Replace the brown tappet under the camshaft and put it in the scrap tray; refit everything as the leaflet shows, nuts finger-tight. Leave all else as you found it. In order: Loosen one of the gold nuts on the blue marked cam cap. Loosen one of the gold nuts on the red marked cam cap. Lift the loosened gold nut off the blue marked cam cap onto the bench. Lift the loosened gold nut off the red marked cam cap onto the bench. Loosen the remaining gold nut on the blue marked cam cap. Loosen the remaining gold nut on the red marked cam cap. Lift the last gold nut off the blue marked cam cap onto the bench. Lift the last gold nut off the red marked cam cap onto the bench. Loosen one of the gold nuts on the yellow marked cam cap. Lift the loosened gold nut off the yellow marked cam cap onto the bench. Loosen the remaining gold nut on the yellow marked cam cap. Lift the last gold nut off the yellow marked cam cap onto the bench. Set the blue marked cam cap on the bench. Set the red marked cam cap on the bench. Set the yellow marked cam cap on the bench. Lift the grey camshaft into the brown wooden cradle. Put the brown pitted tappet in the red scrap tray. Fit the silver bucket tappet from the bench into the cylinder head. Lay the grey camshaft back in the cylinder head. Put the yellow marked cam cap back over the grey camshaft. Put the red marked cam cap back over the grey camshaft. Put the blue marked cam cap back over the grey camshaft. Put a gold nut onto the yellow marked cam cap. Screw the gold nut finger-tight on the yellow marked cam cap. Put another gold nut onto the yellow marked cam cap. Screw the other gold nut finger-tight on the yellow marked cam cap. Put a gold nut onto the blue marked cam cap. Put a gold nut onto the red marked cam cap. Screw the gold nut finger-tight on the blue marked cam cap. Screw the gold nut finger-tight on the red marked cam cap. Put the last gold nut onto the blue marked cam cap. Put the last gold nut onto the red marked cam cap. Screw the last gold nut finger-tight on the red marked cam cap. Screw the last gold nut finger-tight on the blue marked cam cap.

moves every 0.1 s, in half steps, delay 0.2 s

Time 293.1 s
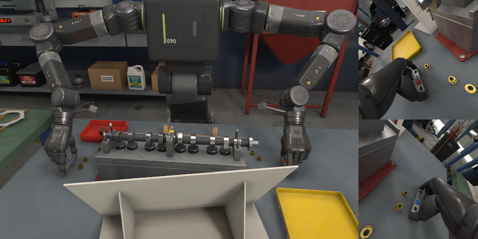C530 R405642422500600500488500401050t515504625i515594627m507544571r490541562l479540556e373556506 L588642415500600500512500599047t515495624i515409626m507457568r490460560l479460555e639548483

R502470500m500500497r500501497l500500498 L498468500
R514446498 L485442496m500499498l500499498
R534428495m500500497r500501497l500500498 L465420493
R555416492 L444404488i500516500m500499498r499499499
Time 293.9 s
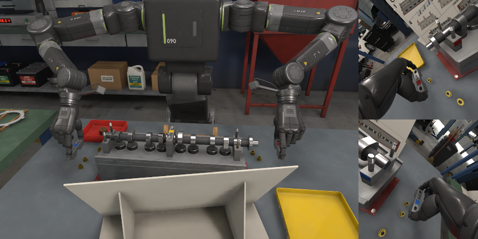C530 R417622420500600499488500401049t515504625i515594627m507544564r490542557l479541552e372552505 L576619412500600499512501599047t515494624i515409625m507455563r490459556l478459551e639545484

R589406488 L406408481e461474419
R583414491 L400424479
R576424492 L398444478
R560446494 L413470482
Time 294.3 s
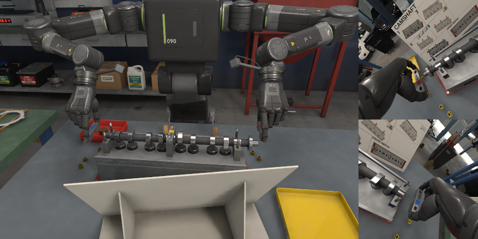C530 R435604418500600500488500401050t515504625i515594627m507545563r490542556l478542551e375549495 L559601408500600500512500599047t515494624i515409625m507455563r490457556l478459551e633542471

R540476495 L438490486
R520500499e510496483 L469502494
L488502500
hold
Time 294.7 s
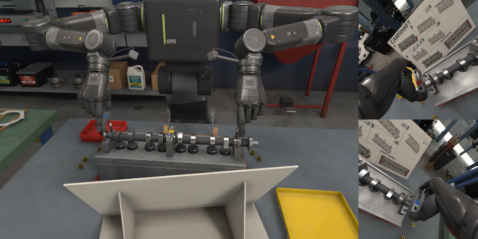C530 R445596416500600500488500401050t515504625i515594627m507545563r490542556l478542551e380547484 L544596405500600501512499599047t515494624i515409625m507455563r490457556l478459551e622539456

hold
hold
hold
hold
hold
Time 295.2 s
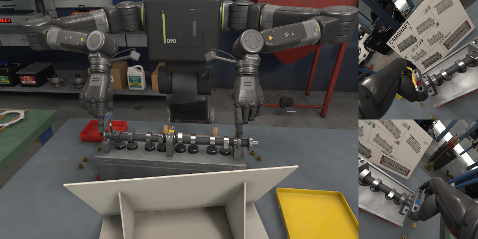C530 R446596417500600500488500401050t515504625i515594627m507545563r490542556l478542551e381546483 L543596405500600500512500599047t515494624i515409625m507455563r490457556l478459551e621539454

R498496502 L503498504
hold
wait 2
R501508504500504500500 L499508504500502500500
R503516504500508500500 L499518506
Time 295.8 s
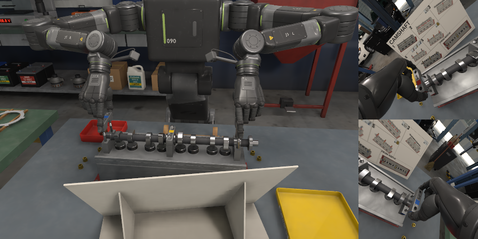C530 R446596417500600500488500401050t515504625i515594627m507545563r490542556l478542551e381546483 L543596405500600500512500599047t515494624i515409625m507455563r490457556l478459551e621539454

R503524504 L499524506
R500524502 L501522504
R500528502 L500526502
R501532504 L500532502
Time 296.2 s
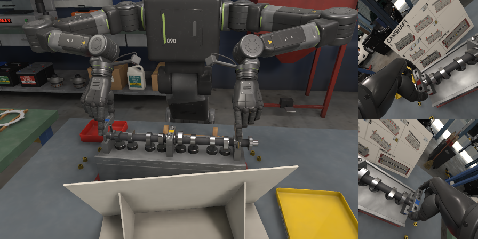C530 R446600417500600500485500401050t515504625i515594627m507545563r490542556l478542551e381548483 L543600405500600500513500599047t515494624i515409625m507455563r490457556l478459551e621541454

R500530502 L498530502
R500524502 L500524502
R500512502 L500512502
hold
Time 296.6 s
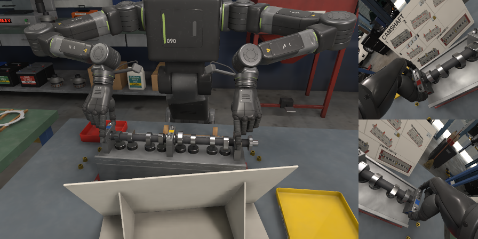C530 R446606417500600500485500401050t515505625i515594627m507545563r490542556l478542551e382551483 L543606405500600500513500599047t515494624i515409625m507455563r490457556l478459551e621544454

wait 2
Lm500499500
Rt500515500i500494501r499501499l500500499 Lt500488500i501511501
Lt500498502i501501502m500500503r500500502
Lt501506501i501493500m500502507r500500503l500501501
Lt501512500i501490499m500500508r500502507l501501503
